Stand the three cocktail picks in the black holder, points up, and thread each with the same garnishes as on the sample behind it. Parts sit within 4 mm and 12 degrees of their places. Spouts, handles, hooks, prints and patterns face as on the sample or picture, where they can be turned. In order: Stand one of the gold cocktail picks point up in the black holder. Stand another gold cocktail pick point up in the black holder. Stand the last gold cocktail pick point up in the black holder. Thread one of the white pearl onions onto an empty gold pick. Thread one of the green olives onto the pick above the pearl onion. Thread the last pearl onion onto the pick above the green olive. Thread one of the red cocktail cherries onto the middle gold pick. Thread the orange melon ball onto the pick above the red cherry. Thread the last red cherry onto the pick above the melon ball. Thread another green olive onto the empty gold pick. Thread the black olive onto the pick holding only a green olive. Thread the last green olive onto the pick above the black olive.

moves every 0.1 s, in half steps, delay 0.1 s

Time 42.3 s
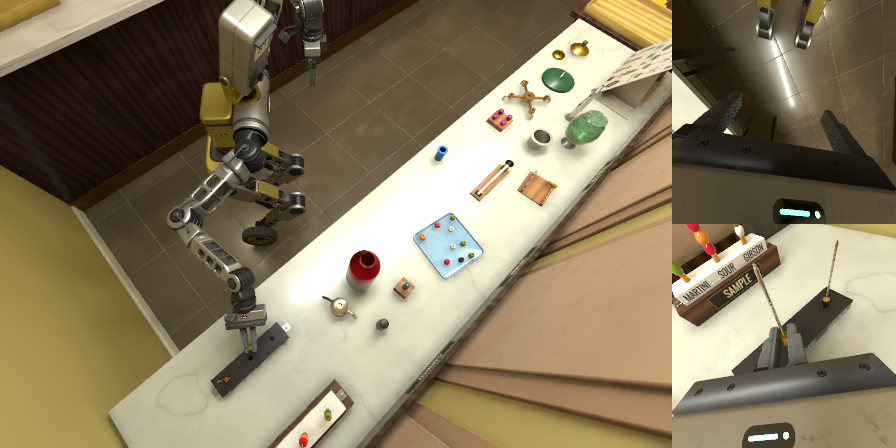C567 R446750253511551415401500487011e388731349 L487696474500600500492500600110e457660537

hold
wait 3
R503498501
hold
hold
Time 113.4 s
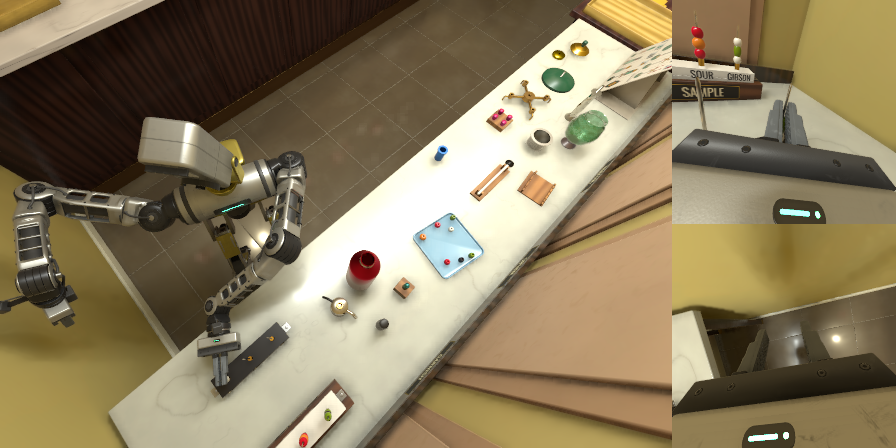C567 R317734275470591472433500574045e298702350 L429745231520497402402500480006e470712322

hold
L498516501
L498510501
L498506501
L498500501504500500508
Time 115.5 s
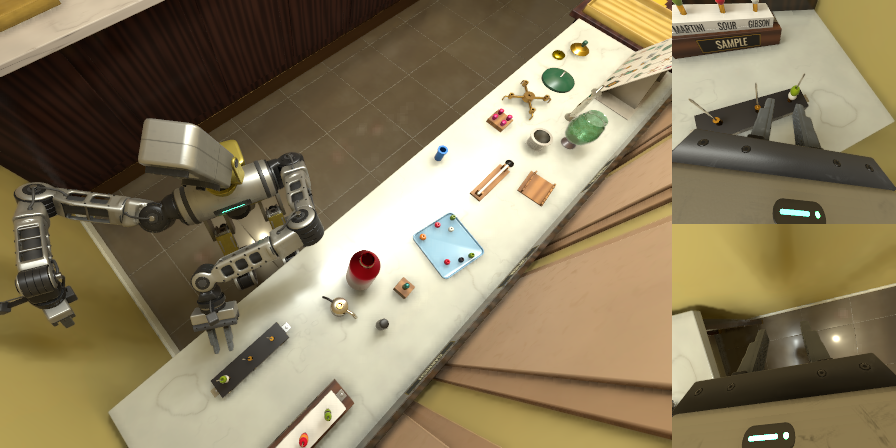C567 R317734275470591473433500574045e298702350 L433733255515561422402500481027e486692330

L582430538
L584434538
L586438539501498502500e571476560
L588444543503494503500
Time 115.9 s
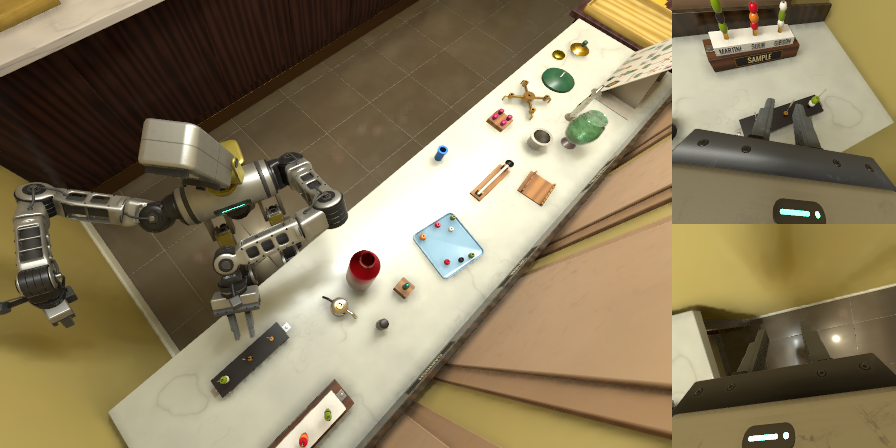C567 R317734275470591473433500574045e298702350 L450718263515561423402500481027e502686340

L591448546505490502500
L593454545506488504500
L596456546507486506500
L598462547509482505500
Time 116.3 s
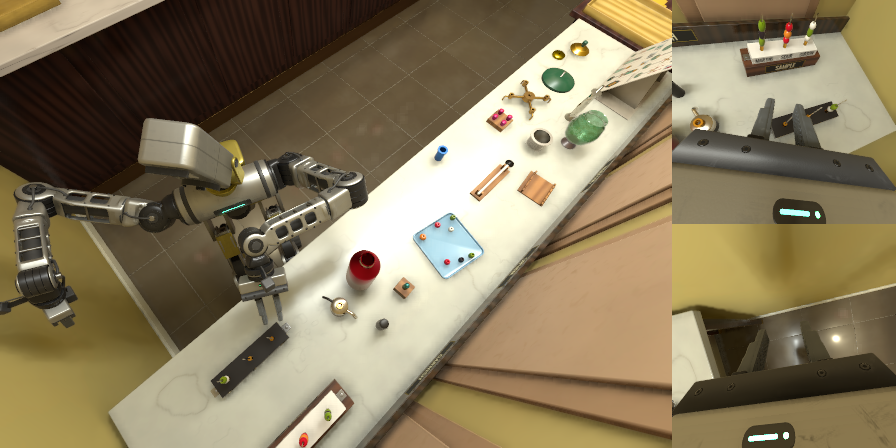C567 R317734275470591473433500574045e298702350 L470707273519564426404498474027e516683353

L601466548509480505500
L602472550509478507500e537502561
L602478552509476507500
L602482552509474507500
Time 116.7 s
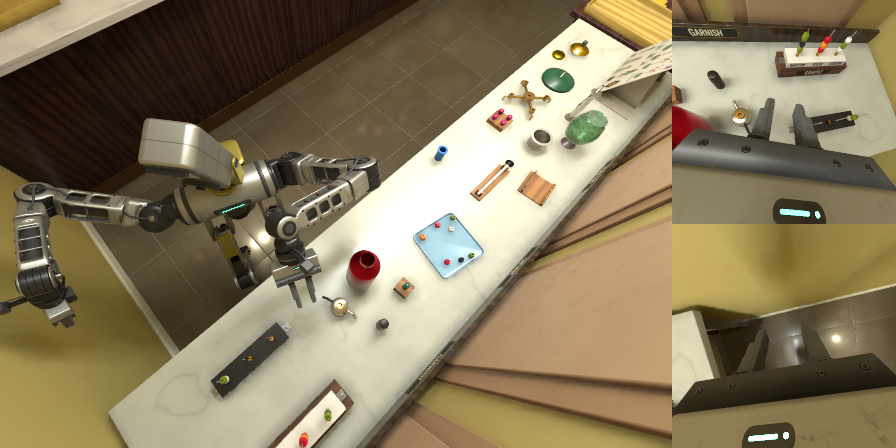C567 R317734275470591473433500574045e298702350 L491700283526570433409495460027e526684366

L605488553509474507500
L606490555509472507500
L606496555509470505500
L603502554509468505500e518512545
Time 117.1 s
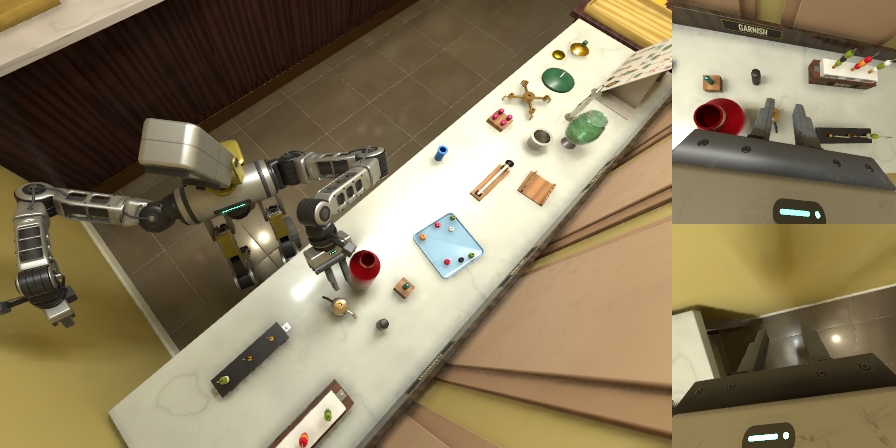C567 R317734275470591473433500574045e298702350 L514698294534576444419494442027e532687377

L604506556509466505500
L604510556508464503500
L604516556508462503500
L604520556507462502500
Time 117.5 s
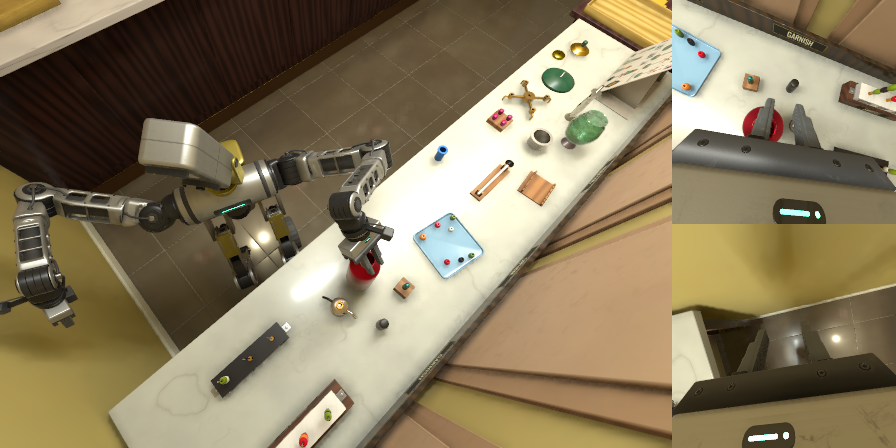C567 R317734275470591473433500574045e298702350 L536699306544580458436495423027e536691386

L602524556509462501500
L598528556508462499500
L592530554506462498500e508516525
L592532552506462498500
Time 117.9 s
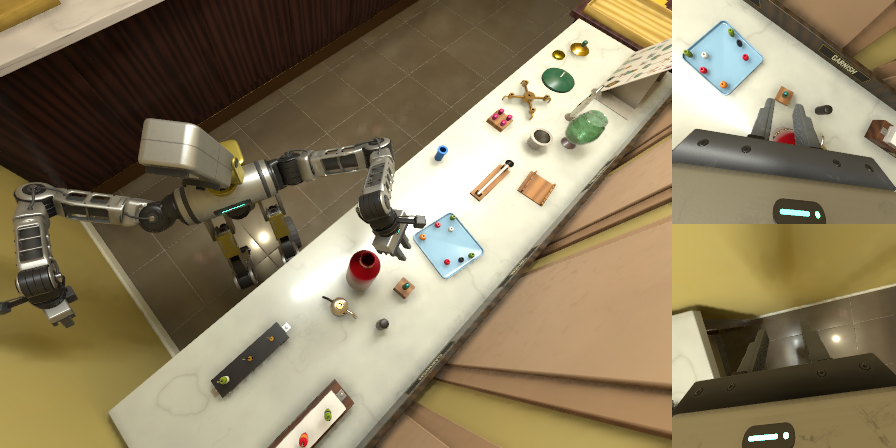C567 R317734275470591473433500574045e298702350 L560706319553582478463500407027e539697393

L590536553505462496500
L587540551504462494500
L583542551503462492500
L580546550503462492500
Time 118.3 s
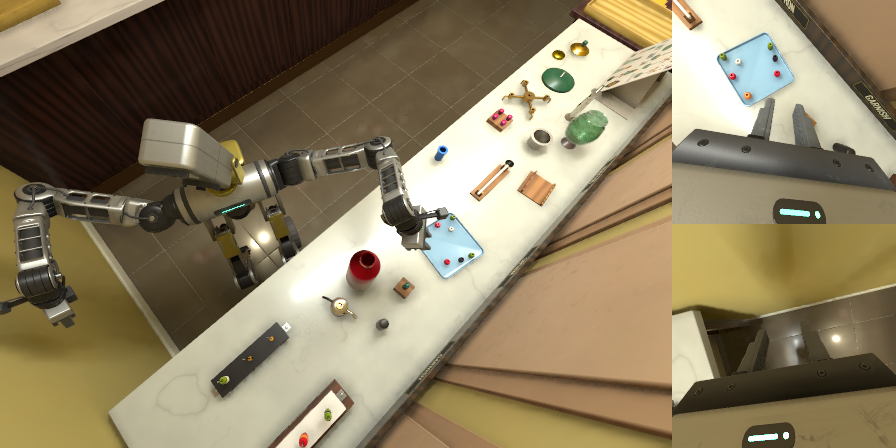C567 R317734275470591473433500574045e298702350 L577713329559581494487503401027e541700396

L578548549503462492500
L576552550504462490500
L571554549504462488500
L569558548503464486500e504516505
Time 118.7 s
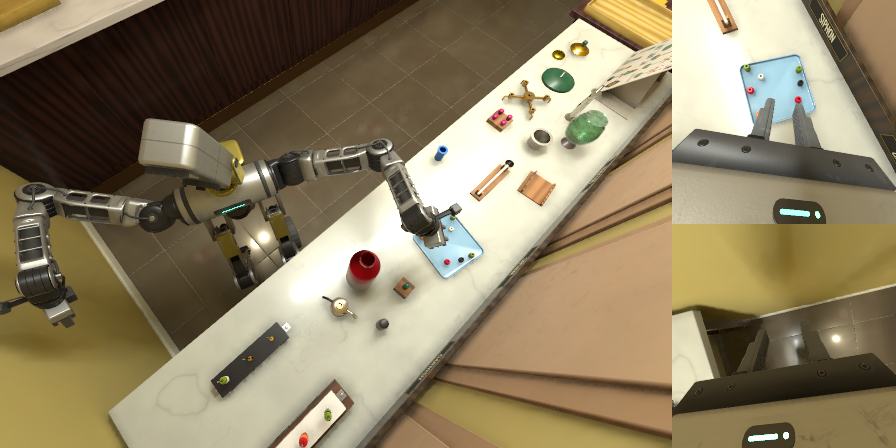C567 R317734275470591473433500574045e298702350 L593723339563577514515506401027e542705397

L566564547502464484500
L562568548502466484500
L558576548502466484500
L551580547502468482500
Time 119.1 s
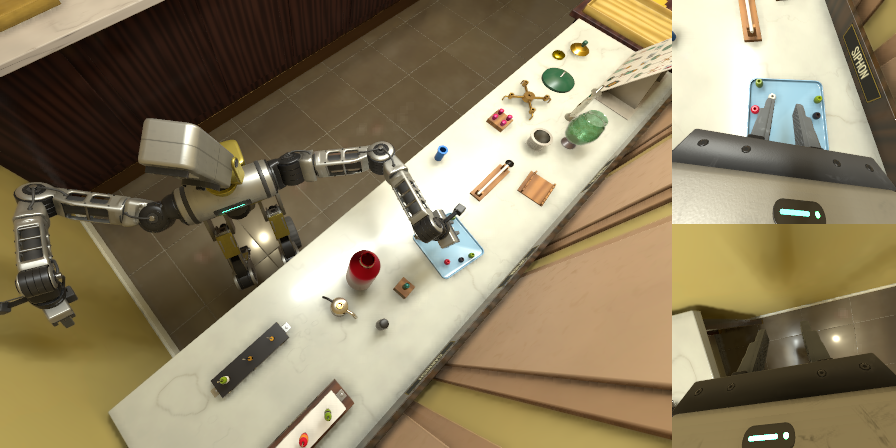C567 R317734275470591473433500574045e298702350 L609739351565568534544504410027e544711397

L537582539502474484500
L526578533502480488500
L515560522500488494500
L507538512
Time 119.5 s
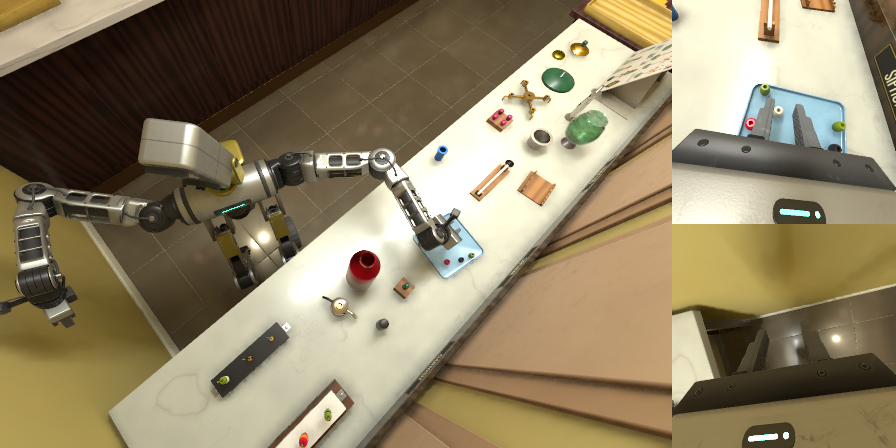C567 R317734275470591473433500574045e298702350 L615754358564562545557500418027e545715396

L502518506500498500500
hold
hold
hold
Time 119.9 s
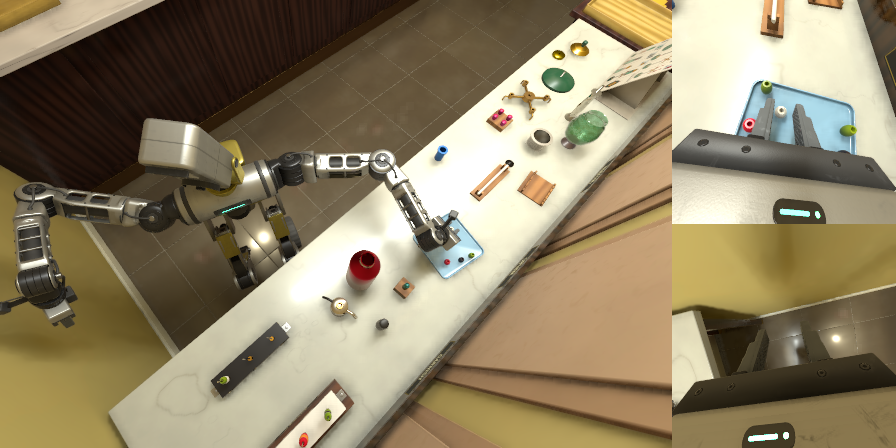C567 R317734275470591473433500574045e298702350 L615758359564562546558500419027e545717396

hold
L503506503
L507514506
L510526509502500499500
L509532507
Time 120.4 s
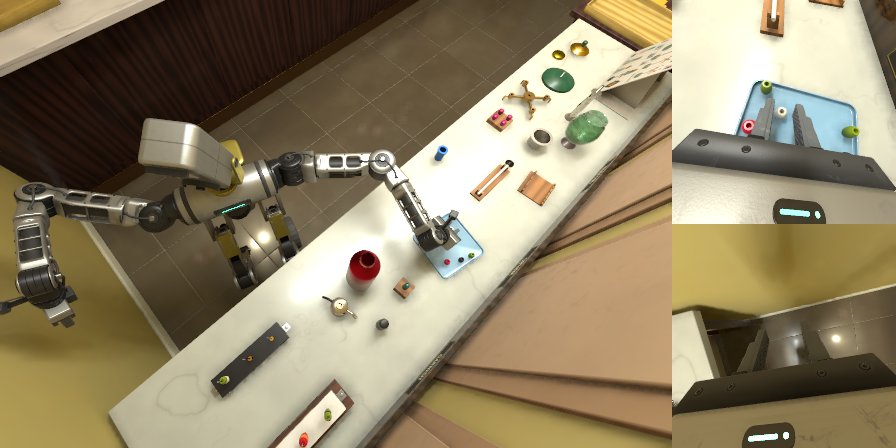C567 R317734275470591473433500574045e298702350 L617761360564562546558500419027e545718396

L508528503
L503520501
L500512500
hold
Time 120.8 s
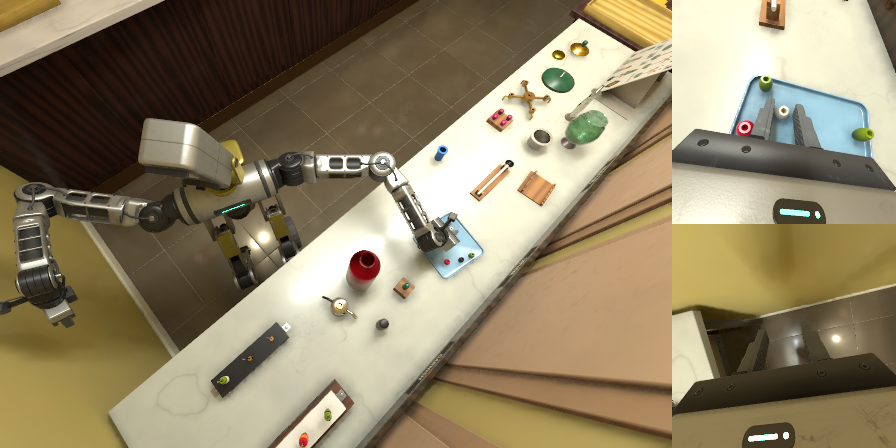C567 R317734275470591473433500574045e298702350 L618765360564561546558500419027e545719396

hold
L500500500500500500486
hold
hold
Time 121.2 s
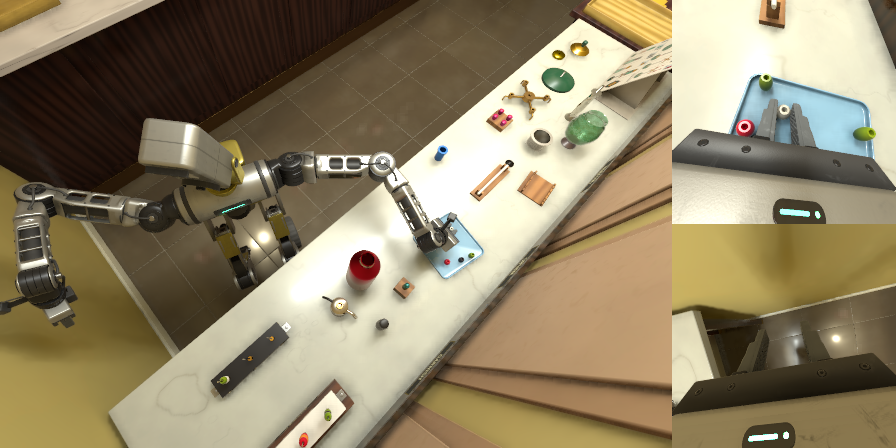C567 R317734275470591473433500574045e298702350 L617765360564561546558500419019e545719395

hold
L500500500500500500494
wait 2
L500486500
L499468498
L499442492e497480499
L497420486500502500500e496468495
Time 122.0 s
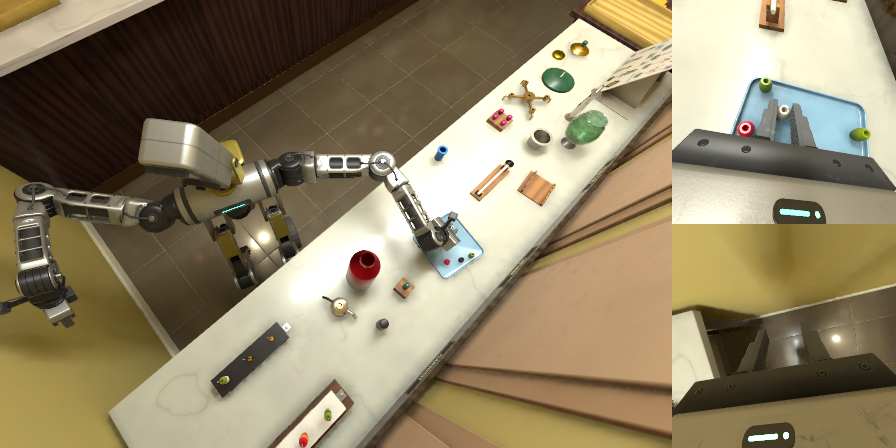C567 R317734275470591473433500574045e298702350 L617761360564561546558500419019e545717396

L489402477500508504500
L479396468499514509500
L467400459498524512500
L456408453498532516500
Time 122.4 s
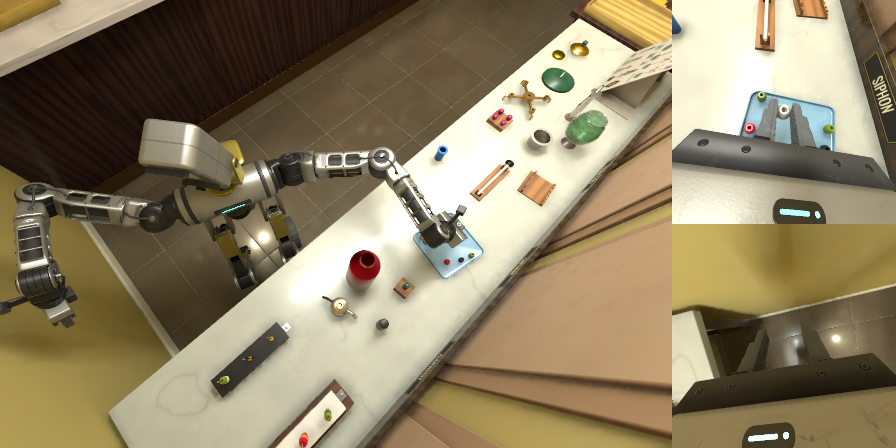C567 R317734275470591473433500574045e298702350 L614740354565565541552502414019e544710395

L443416447497538519500
L434424442497544520500
L429432440497548519500
L424438438496548517500
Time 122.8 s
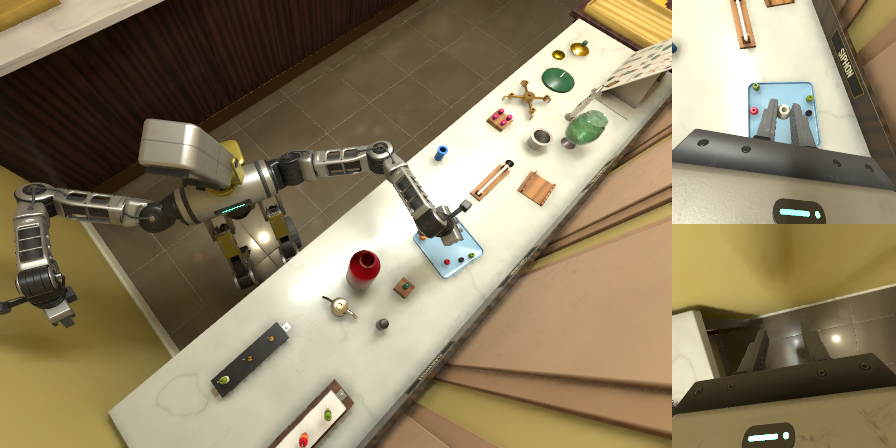C567 R317734275470591473433500574045e298702350 L601723343564574520523506403019e542705396

L417446436497550514500
L414452435496552512500e493476498
L410458435496552510500e493476498
L407462434495552509500
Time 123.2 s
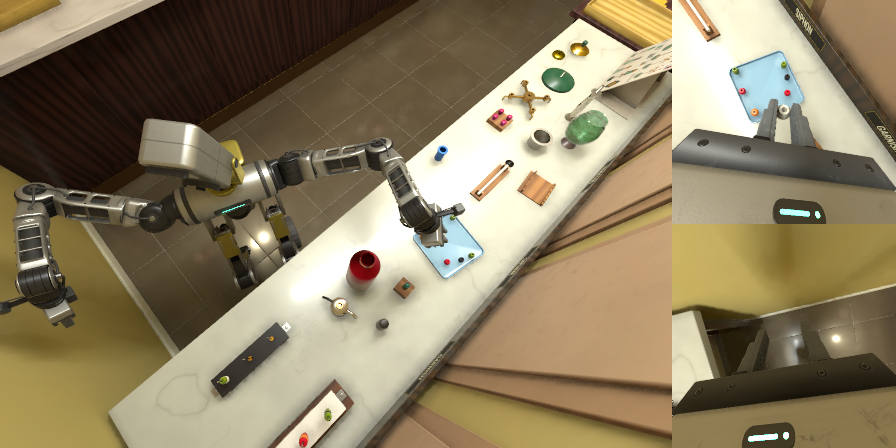C567 R317734275470591473433500574045e298702350 L586713331560580497490504401019e541701396

L404468433493550505500
L404472433493550503500
L403476435492548501500
L401478434491546499500
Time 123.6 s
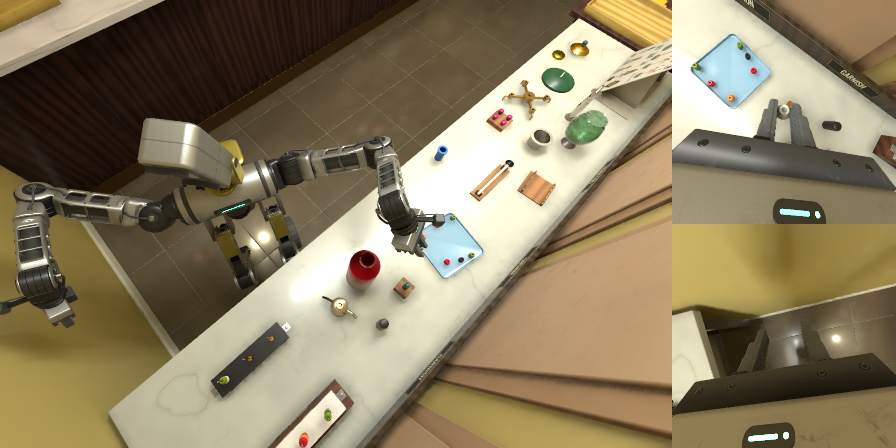C567 R317734275470591473433500574045e298702350 L565705317552581473454499411019e540698394

L399482435490544497500e492484486
L399486435490544497500
L400490437490542496500
L398494437489540494500
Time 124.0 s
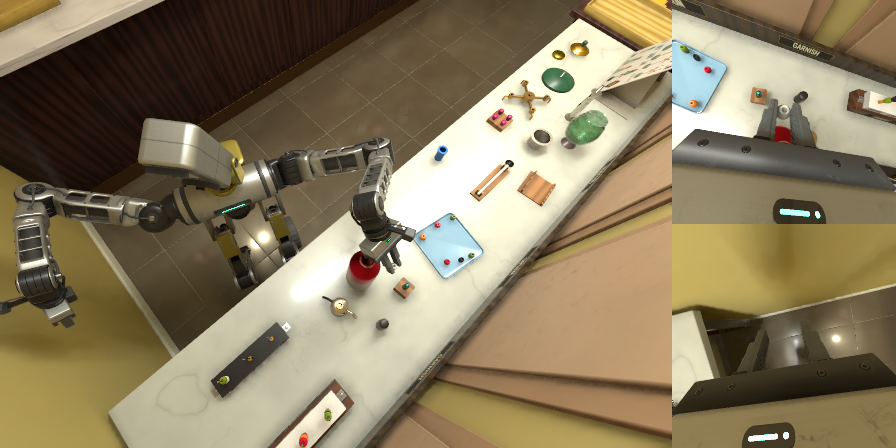C567 R317734275470591473433500574045e298702350 L544701304540578452428495431019e538694390

L398496437489536494500
L398498437489534494500
L398502439488530492500e484484459
L397506440488528492500e481482458
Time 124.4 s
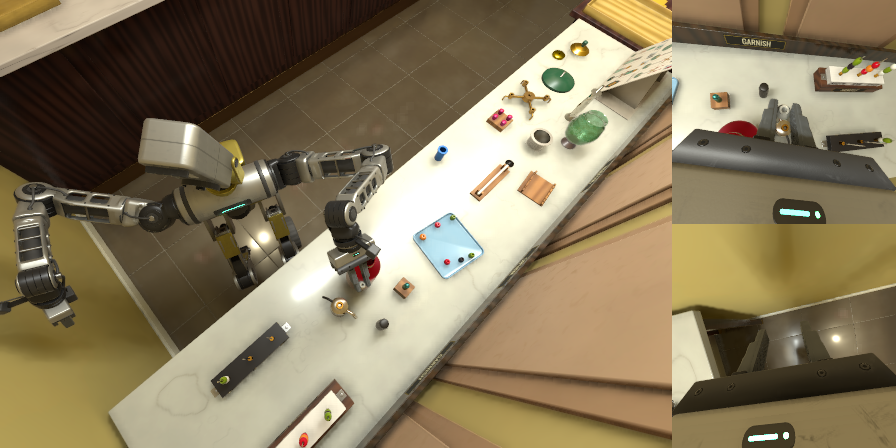C567 R317734275470591473433500574045e298702350 L519700289527571435410495456019e535692380

L397508442490526491500e476482451
L399512441491524493500e474486446
L400516443491520493500
L400518443493516494500
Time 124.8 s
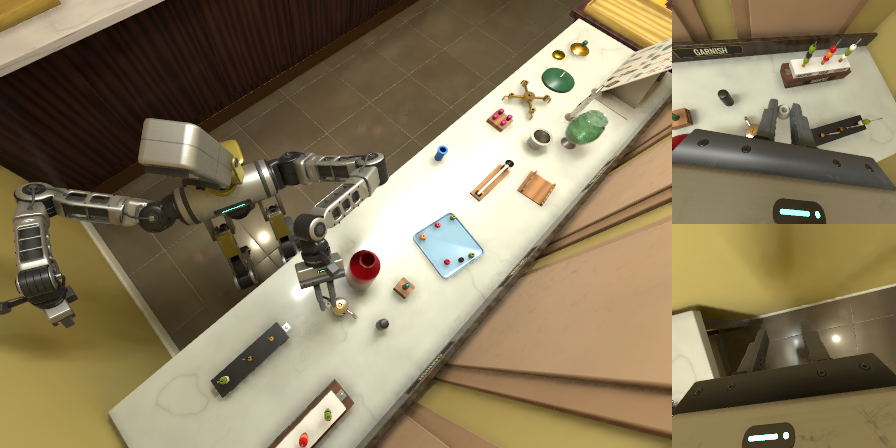C567 R317734275470591473433500574045e298702350 L500702278520565427404498472019e531689372

L401520445494512496500
L403524446
L404528448497504499500e439486432
L404532448e430490433
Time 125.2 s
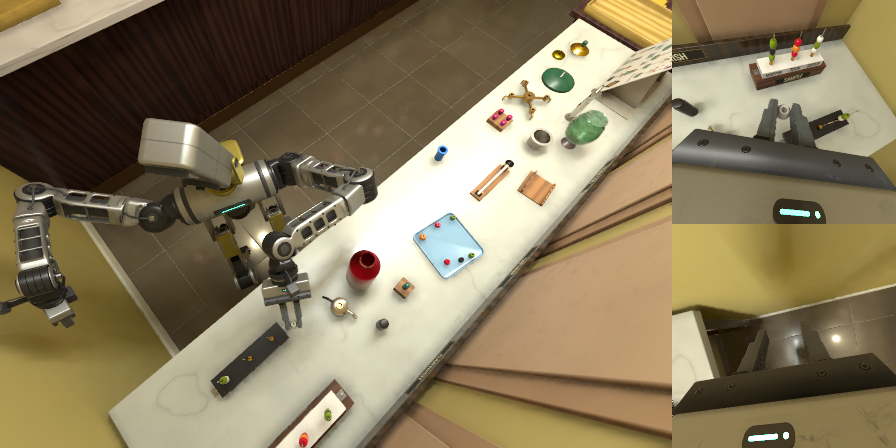C567 R317734275470591473433500574045e298702350 L478707266515562423402500480019e522686357

L405536450e427498434
L405540450e422506434
L407540451e422510439
L410544452e420516444
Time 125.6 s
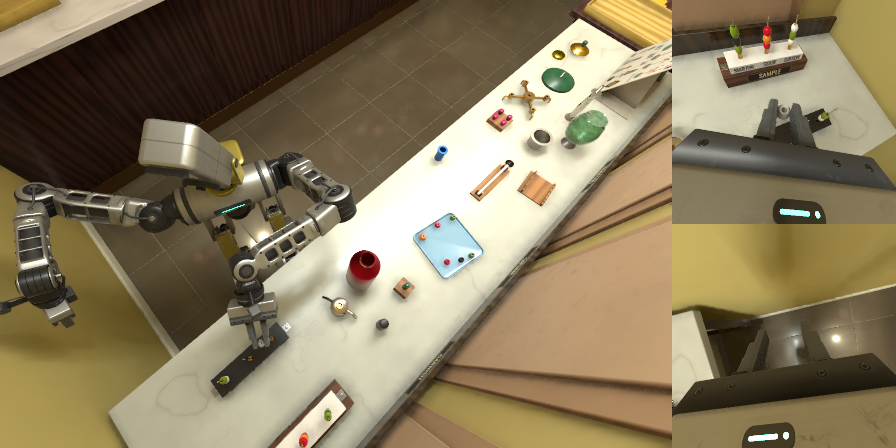C567 R317734275470591473433500574045e298702350 L458714255515561423402500481019e506685343

L413546455
L418546457
L424544461
L432540465
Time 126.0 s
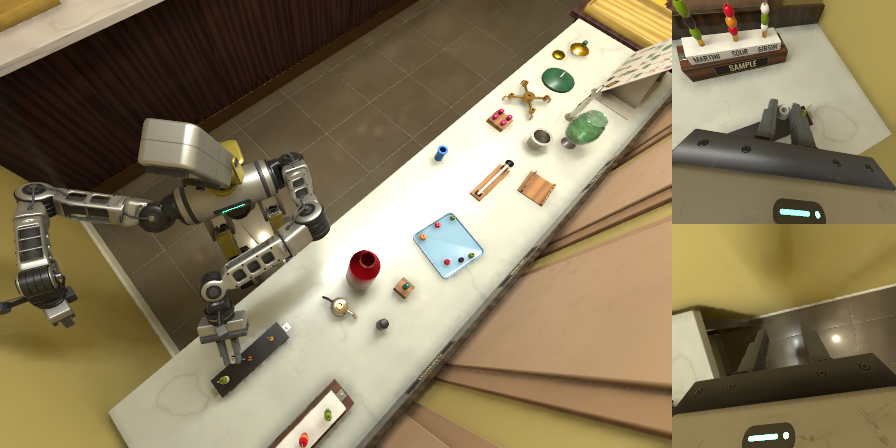C567 R317734275470591473433500574045e298702350 L437725244515562423402500481019e484692330

L449530475
L468520485
L486508493
hold
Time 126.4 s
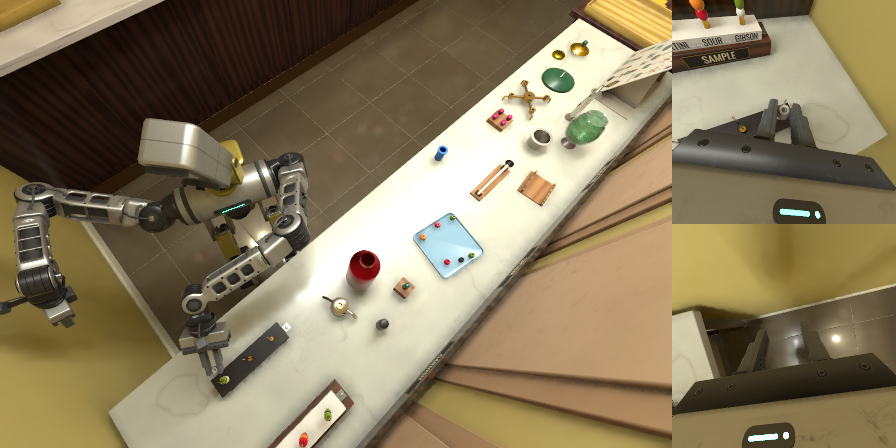C567 R317734275470591473433500574045e298702350 L427731240515561422402500481019e476695327

L500500500
hold
hold
L504500483
L507502469
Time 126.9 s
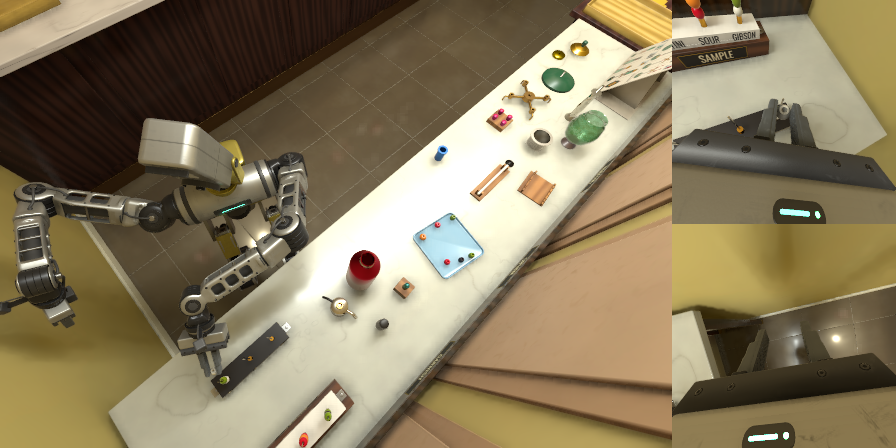C567 R317734275470591473433500574045e298702350 L427731240515561422402500481019e476695327

L506504467
L505504474
L502504484
L502504488
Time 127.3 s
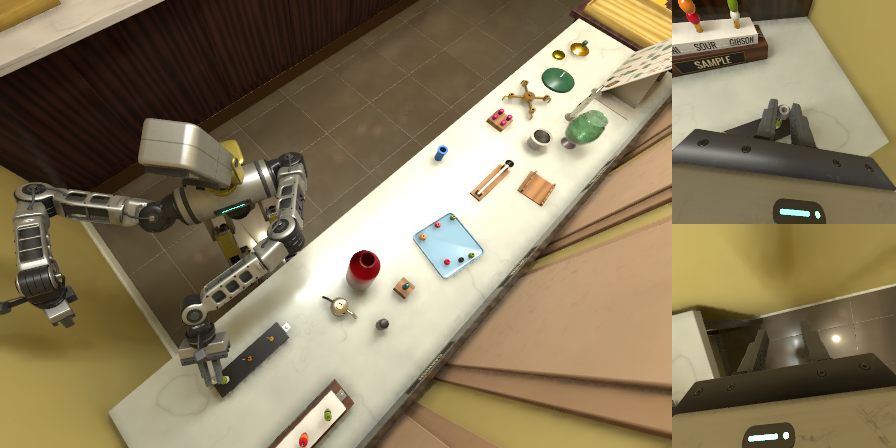C567 R317734275470591473433500574045e298702350 L428732233515561422402500481019e472699326

L502504493
L501508497
L500510500
L500514500
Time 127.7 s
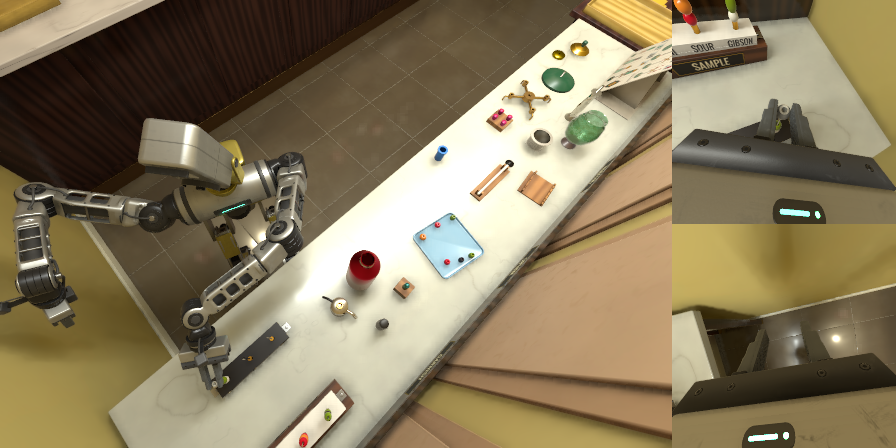C567 R317734275470591473433500574045e298702350 L429733232515561422402500481019e472700325

L500524500
L500538500
L498550501
L498558501
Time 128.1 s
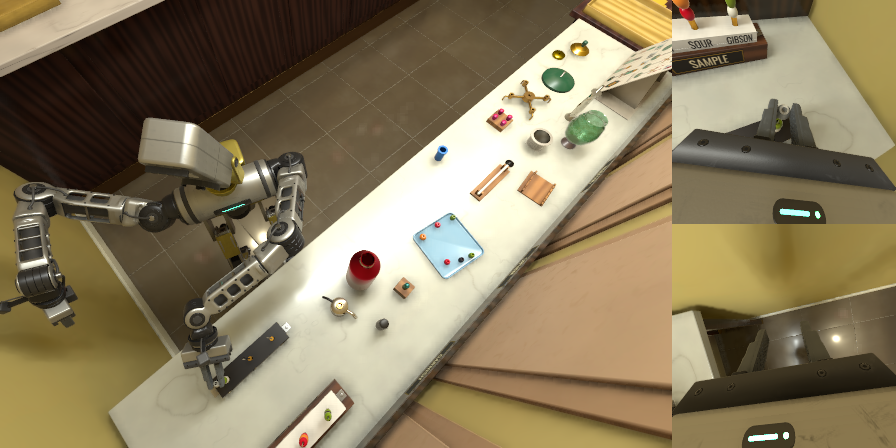C567 R317734275470591472433500574045e298702350 L429737232515560421402500481019e473702324

L501554502
L500542500
L500528500
hold
